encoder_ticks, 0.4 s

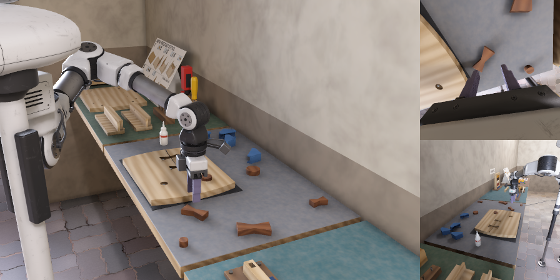R joints -32 109 98 126 79 73 -51, 581 -192 935, 0 0 -100, -64 -77 0, 48. Torso joints 666. Base. Camera -303 -833 1535, 77 51 -38, 56 -83 2
1680,3288,3165,3479,2947,2874,1473,48,666,0,0,2048

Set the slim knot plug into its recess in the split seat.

1773,3269,3128,3580,2966,2894,1268,48,666,0,0,2048
